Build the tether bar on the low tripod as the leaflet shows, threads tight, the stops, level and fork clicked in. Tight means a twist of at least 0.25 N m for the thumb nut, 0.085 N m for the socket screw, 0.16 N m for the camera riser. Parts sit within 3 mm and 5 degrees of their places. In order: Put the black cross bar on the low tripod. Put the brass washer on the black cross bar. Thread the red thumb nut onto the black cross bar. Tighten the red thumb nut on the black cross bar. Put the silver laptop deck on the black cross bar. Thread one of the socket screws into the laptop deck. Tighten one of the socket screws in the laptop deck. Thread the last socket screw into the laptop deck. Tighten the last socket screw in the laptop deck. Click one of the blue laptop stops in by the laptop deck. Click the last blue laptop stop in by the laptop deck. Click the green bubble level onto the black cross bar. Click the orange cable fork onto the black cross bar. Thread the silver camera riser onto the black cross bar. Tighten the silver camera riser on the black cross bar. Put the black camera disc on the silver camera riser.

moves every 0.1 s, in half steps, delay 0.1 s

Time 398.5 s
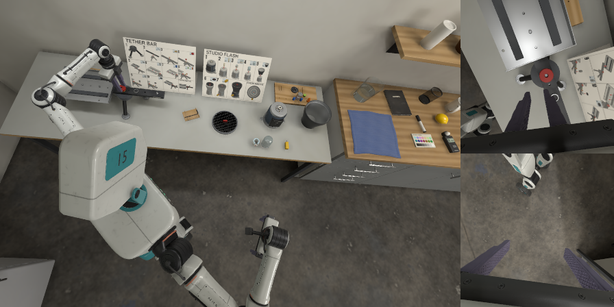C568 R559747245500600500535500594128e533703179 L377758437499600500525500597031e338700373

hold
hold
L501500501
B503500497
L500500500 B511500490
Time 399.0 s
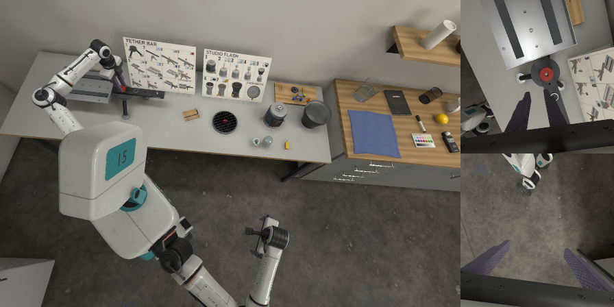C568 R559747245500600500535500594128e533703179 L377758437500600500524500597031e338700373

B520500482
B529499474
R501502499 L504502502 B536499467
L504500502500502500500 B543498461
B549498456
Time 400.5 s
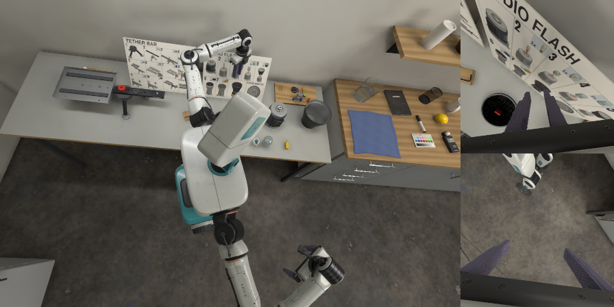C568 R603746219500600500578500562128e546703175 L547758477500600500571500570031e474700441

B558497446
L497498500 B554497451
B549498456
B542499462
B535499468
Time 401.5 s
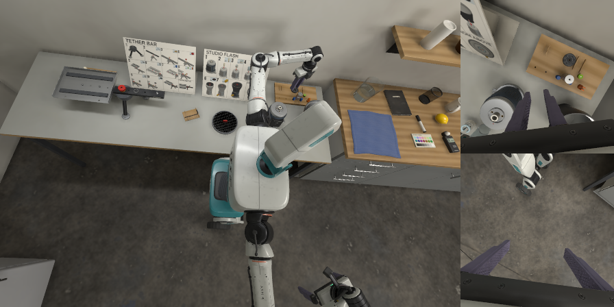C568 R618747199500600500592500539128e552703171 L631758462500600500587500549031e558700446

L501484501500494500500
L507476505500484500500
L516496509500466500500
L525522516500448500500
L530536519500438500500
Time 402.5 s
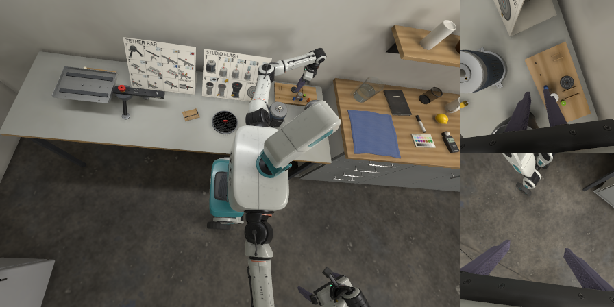C568 R618747199500600500592500539128e552703171 L643768470500600500518500598031e574715443

L530544519500434500500
L529550520501438499500
L522564515501452499500
L515576511501468499500
L508568506503484500500
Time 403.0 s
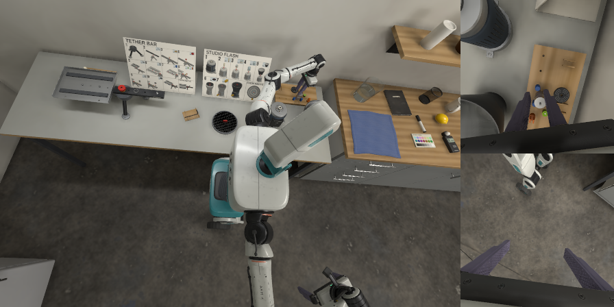C568 R618747199500600500592500539128e552703171 L649784474500600499468501595031e583723439

L504548502
L500524500
hold
hold
hold
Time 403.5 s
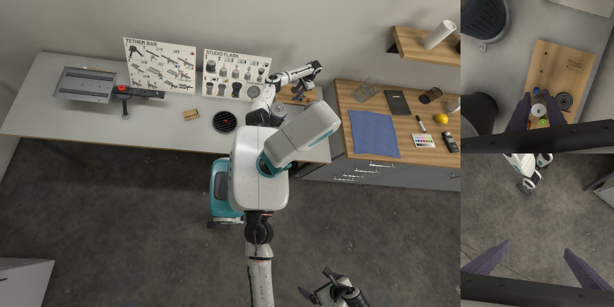C568 R618747199500600500592500539128e552703171 L650791474500600500466500594031e584725438

hold
hold
L501500499
L503500500
L503500500
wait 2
L500512500
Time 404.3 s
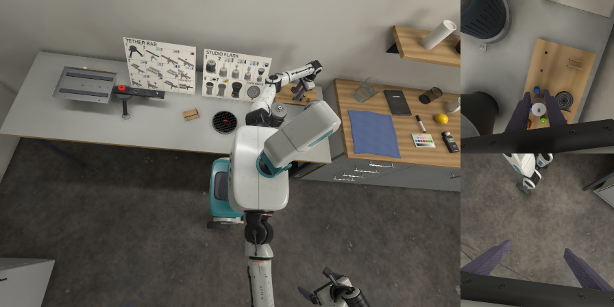C568 R618747199500600500592500539128e552703171 L650791474500600500466500594031e584725438

L500528497
L500536497
L500536500
L500532500
L500526500
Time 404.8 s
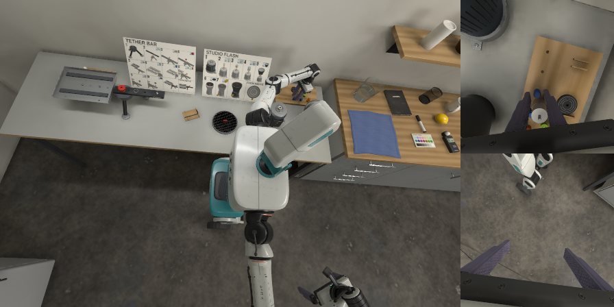C568 R618747199500600500592500539128e552703171 L650799474500600500466500594031e585728436

L500514500
hold
hold
L500500500500500500469
hold
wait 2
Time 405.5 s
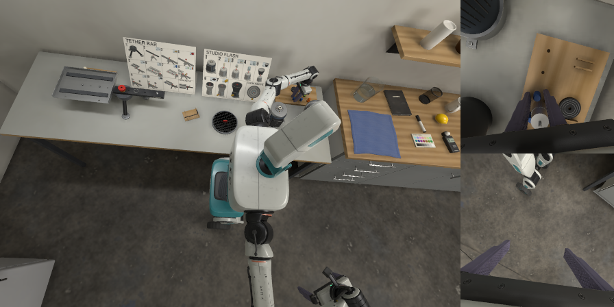C568 R618747199500600500592500539128e552703171 L650802474500600500466500594031e585729436

hold
hold
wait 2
L500478500
L500454500
L495432497500502500500
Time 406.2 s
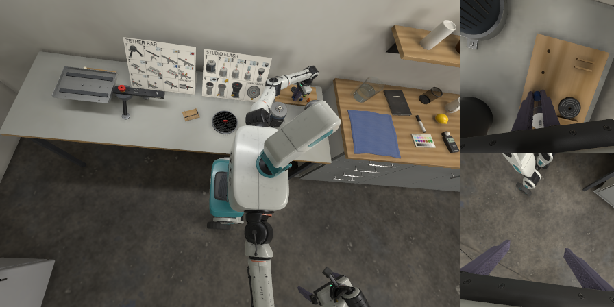C568 R618747199500600500592500539128e552703171 L650800474500600500466500594016e585729436

L488418492500506500500e478468520
L475414484497512500500e457458524
L462418475497518500500
L452422467499522501500
L448424466499524501500
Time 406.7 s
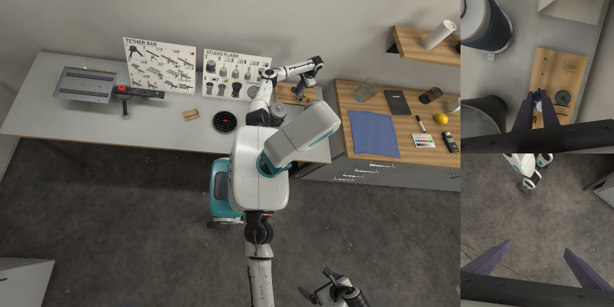C568 R618747199500600500592500539128e552703171 L644776469501600501476499597016e571716444

L451428466499524501500
L455434468497522500500
L465448475497518500500
L474464483499512501500
R500500500 L488484492499506501500
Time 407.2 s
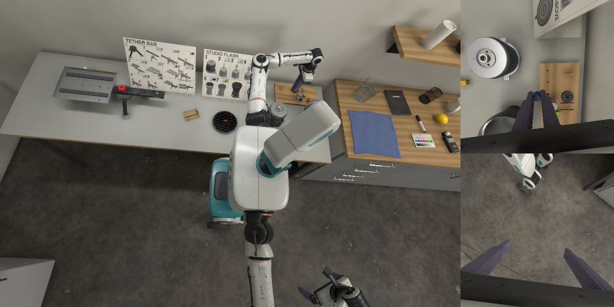C568 R618747199500600500592500539128e552703171 L633760462501600501495499600016e559700446

hold
L500500500
hold
L499500501
R501500501 B498500504
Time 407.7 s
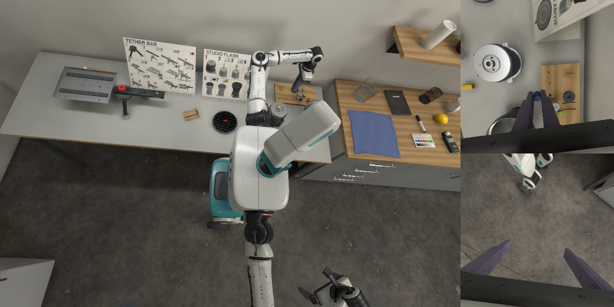C568 R618747199500600500592500539128e552703171 L631758461500600500497500600016e558698446

B493500512
B487500522
B482499532
L497498503 B477499540
R500500500 B472499548
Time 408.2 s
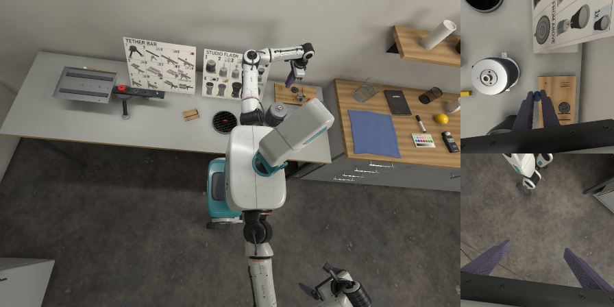C568 R620747205500600500588500547128e558703173 L612758468500600500489500599016e536697447

B468499555
L497500500 B464498561
R500500500 B461497567
R500500500 B459497571
L497498500 B457497575
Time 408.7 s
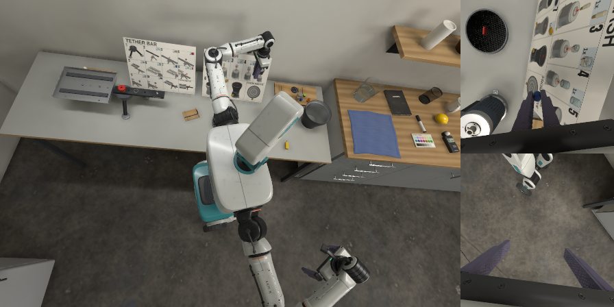C568 R623747223500600500577500564128e567703178 L561758478500600500469500595016e495697443

B455497578
R500500500 B454497579
B454497579
B455496579
B456496577
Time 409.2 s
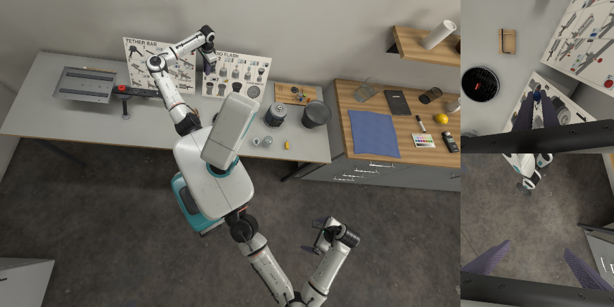C568 R619747251500600500552500585128e583703192 L477758473500600500440500580016e420697414

B457497574
B459498570
B462498566
B466498560
L503500500 B470498553
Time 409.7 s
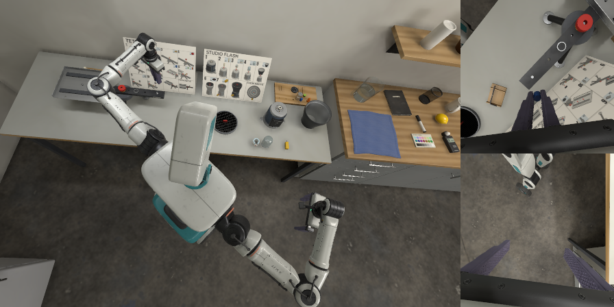C568 R609746273500600500527500596128e590703205 L413758447500600500421500561016e375697377

R501500499 B474499546
B478499538
B483499529
L503500500 B489500520
R503502500 B494500511
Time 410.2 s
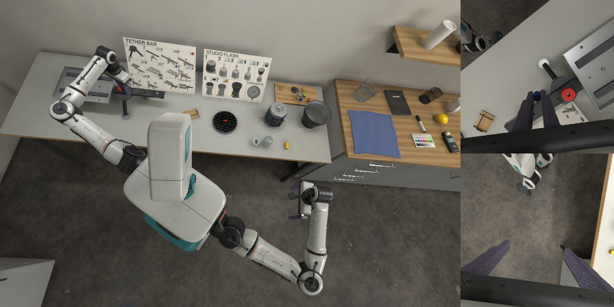C568 R602746282500600500513500599128e592703211 L383758428500600500413500549016e359697357

R501502499 L503502503
hold
R500500500
L500500500
hold
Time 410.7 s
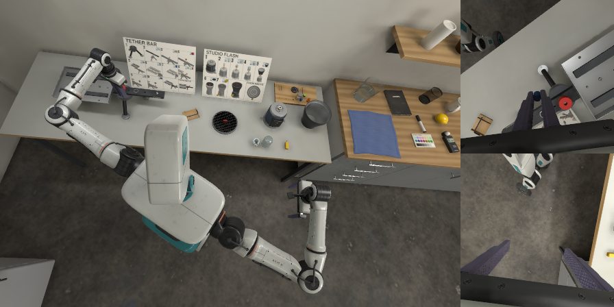C568 R601747283500600500511500599128e593703212 L380758425500600500412500547016e356698354

hold
hold
L479504500500492500500
L452508500500484500500
L428512500500476500500
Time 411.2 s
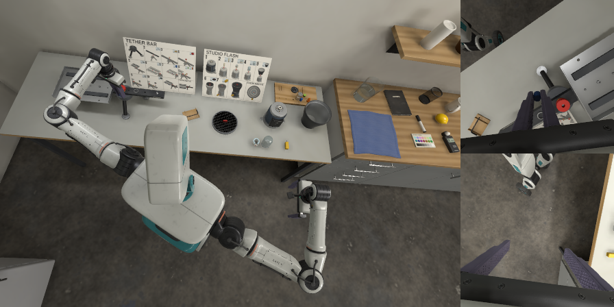C568 R601747283500600500511500599128e593703212 L376758425500600500410500544016e356697353

L411514499500472500500
L402516498500468500500
L399516501501466501500
L402516501501468501500
L412520500501472501500
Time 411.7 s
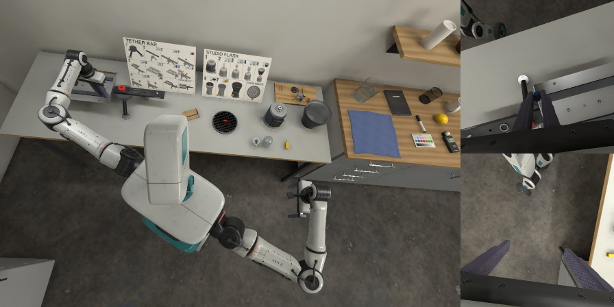C568 R601747283500600500511500599128e593703212 L348763425501600500401501513016e355693350

L446530500500482503500
L479534500500492503500
L494522500
hold
L500500500
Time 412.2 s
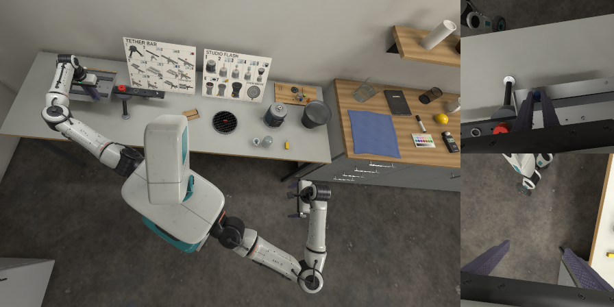C568 R601747283500600500511500599128e593703212 L341769425500600500400500504016e355695352

hold
L501502501
L501510501
L500520503499500499500
L500524503
L500522500
